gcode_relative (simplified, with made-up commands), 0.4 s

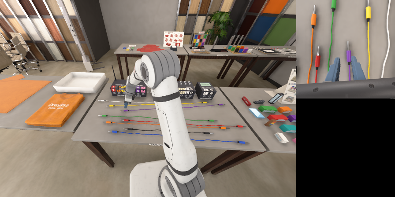R 556 245 928, -1 34 -94, 100 -1 -1, 24. Base. Camera 7 140 1490, 73 -10 -68, -13 -99 0

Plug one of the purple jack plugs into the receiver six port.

G91 G1 X3.6 Y-1.3 Z-18.5 A-0.1 B0.0 C-0.9 S23.6
